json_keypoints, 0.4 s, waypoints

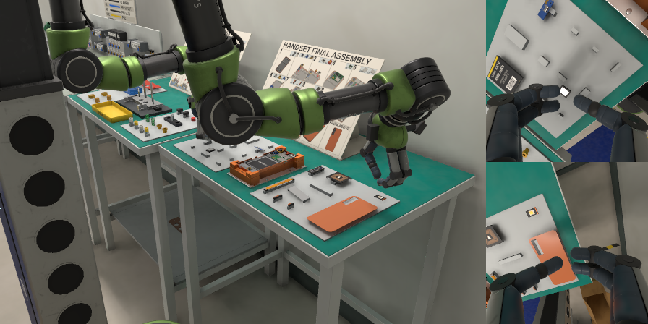R 483 -337 93, 0 0 -100, -26 -97 0, 10, tips 0 -14 129, 12 13 131, -12 13 131. L 398 183 49, 24 3 -97, -81 -55 -21, 17, tips 0 17 129, 12 -17 131, -12 -17 131. Base. Camera -229 -817 527, 54 73 -43, 80 -60 -2
{"right": {"points": [483.3, -337.3, 213.0, 487.3, -322.7, 93.0, 479.5, -352.0, 93.0], "thumb": [0.0, -14.2, 129.1], "index": [11.5, 13.2, 130.8], "middle": [-11.5, 13.1, 130.8]}, "left": {"points": [370.1, 179.2, 165.6, 383.5, 172.8, 45.1, 413.3, 193.2, 53.0], "thumb": [0.0, 17.3, 129.5], "index": [11.5, -17.1, 130.6], "middle": [-11.5, -16.5, 130.6]}, "base": [0.0, 0.0, 0.000]}

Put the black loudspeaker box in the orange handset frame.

{"right": {"points": [483.2, -337.5, 213.0, 487.2, -322.9, 93.0, 479.4, -352.1, 93.0], "thumb": [0.0, -14.3, 129.1], "index": [11.5, 12.6, 131.0], "middle": [-11.5, 12.6, 131.0]}, "left": {"points": [399.8, 191.6, 166.0, 394.3, 178.8, 45.5, 408.7, 210.4, 46.5], "thumb": [0.0, 16.6, 130.0], "index": [11.5, -15.5, 130.4], "middle": [-11.5, -15.2, 130.4]}}
